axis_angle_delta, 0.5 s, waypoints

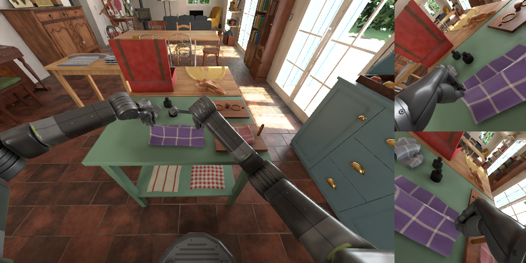R 594 -2 86, 7 1 -100, 100 -4 7, 0, tips 15 41 125, 20 49 125, 4 51 126, -13 47 121, -28 49 109. L 604 220 92, 8 -2 -100, -100 4 -8, 0, tips 12 -45 124, 21 -52 126, 3 -52 126, -13 -47 122, -28 -48 109. Base. Head 0 40. Camera 124 2 528, 70 0 -71, 0 -100 0

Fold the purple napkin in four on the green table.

right position: 5.9 -0.3 -4.6; rotation: 0.05 1.00 -0.05 12.9; thumb: 0.2 1.8 -0.7; index: -0.1 -1.0 -0.4; middle: 0.1 -0.6 -0.3; ring: 0.0 0.0 0.0; little: 0.0 0.1 0.0
left position: 6.2 -0.2 -5.0; rotation: 0.06 1.00 -0.03 13.0; thumb: 0.5 -1.8 -0.7; index: -0.1 1.3 -0.5; middle: 0.1 0.7 -0.4; ring: 0.0 0.0 0.0; little: 0.0 -0.1 0.0
base: 0.0 0.0 0.0
